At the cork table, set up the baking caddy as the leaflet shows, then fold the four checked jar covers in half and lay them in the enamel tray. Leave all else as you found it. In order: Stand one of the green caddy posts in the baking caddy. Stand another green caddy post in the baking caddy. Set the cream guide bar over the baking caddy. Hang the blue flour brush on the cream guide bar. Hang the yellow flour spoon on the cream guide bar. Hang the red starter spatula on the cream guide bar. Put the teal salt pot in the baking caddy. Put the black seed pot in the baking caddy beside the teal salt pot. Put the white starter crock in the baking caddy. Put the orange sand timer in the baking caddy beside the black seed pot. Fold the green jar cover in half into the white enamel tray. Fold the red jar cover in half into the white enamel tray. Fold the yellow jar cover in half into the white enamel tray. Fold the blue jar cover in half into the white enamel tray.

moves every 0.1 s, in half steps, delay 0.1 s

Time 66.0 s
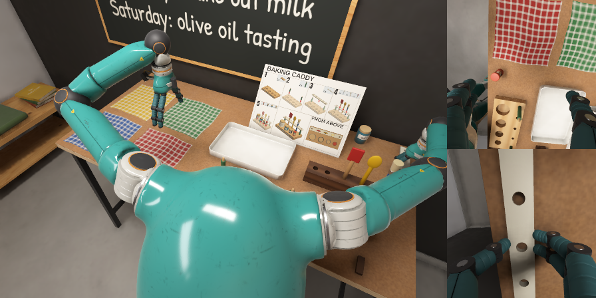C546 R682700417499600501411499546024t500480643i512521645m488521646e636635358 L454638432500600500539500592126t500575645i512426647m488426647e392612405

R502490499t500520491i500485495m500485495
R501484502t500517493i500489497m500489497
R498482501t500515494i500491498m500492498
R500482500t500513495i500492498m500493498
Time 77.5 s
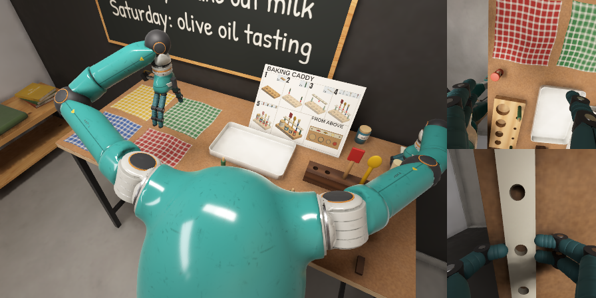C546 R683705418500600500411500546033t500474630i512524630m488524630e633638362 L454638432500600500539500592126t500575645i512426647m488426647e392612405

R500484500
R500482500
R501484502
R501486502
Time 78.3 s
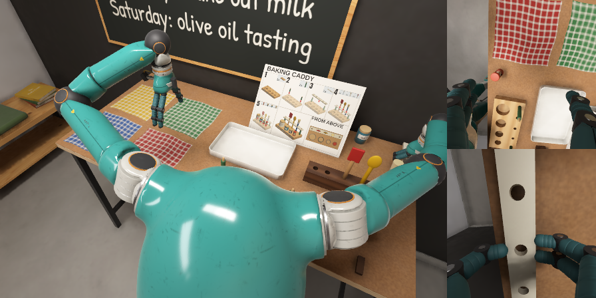C546 R683699418500600500411500546033t500474630i512524630m488524630e634636362 L454638432500600500539500592126t500575645i512426647m488426647e392612405

hold
R499496498
R499492498
R499482496
R498470494e511478484
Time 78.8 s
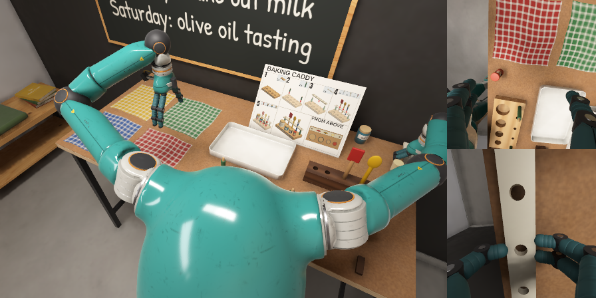C546 R683697418500600500411500546033t500474630i512524630m488524630e635635360 L454638432500600500539500592126t500575645i512426647m488426647e392612405

R498464494e509474483
R496462495
R494460495
R495458494
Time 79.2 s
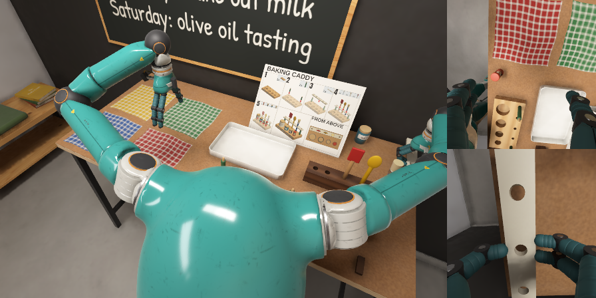C546 R682689416501600500411501546033t500474630i512524630m488524630e637630356 L454638432500600500539500592126t500575645i512426647m488426647e392612405

R495458494
R495456494
R491448492
R487442490500502500500
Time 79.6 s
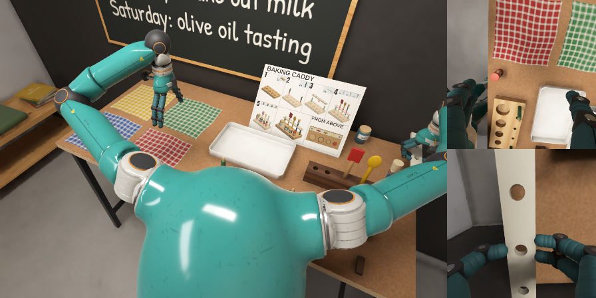C546 R680679415501600500411500546033t500474630i512524630m488524630e639625353 L454638432500600500539500592126t500575645i512426647m488426647e392612405

R486438488
R486436488
R486436488500502503500
R486436488501504502500
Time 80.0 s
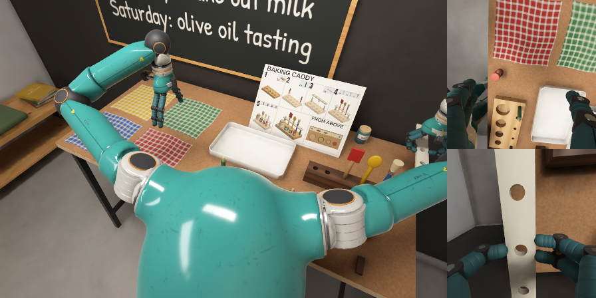C546 R677666412500600500412500547033t500474630i512524630m488524630e640619349 L454638432500600500539500592126t500575645i512426647m488426647e392612405

R483436488
R485434487500502500500e500470487
R485436487498502501500e498472494
R481440489498504501500e494476492
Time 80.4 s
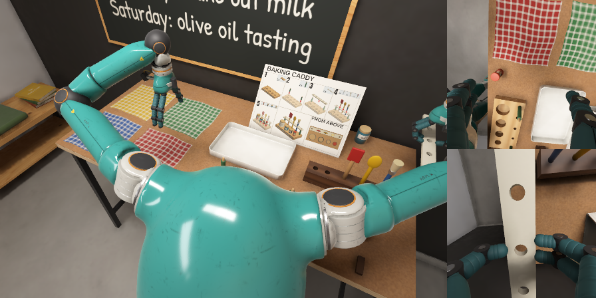C546 R674653409500600500413500549033t500474630i512524630m488524630e640615346 L454638432500600500539500592126t500575645i512426647m488426647e392612405

R471454489500508500500
R463466488500514500500
R455482487500518500500
R445492487500520500500
